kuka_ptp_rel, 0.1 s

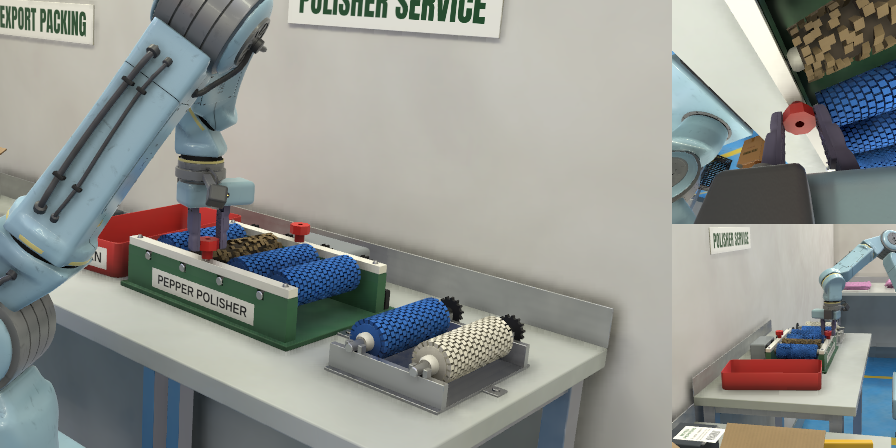R joints 54 33 90 123 -58 74 -42, 414 77 101, 0 0 -100, 97 -25 0, 30. Torso joints 428. Camera -361 -811 404, 75 62 -22, 65 -76 7

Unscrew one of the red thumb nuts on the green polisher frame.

PTP_REL {A1 0.42, A2 1.77, A3 1.41, A4 0.15, A5 -2.09, A6 1.69, A7 -10.19}
GRIP(1.5)
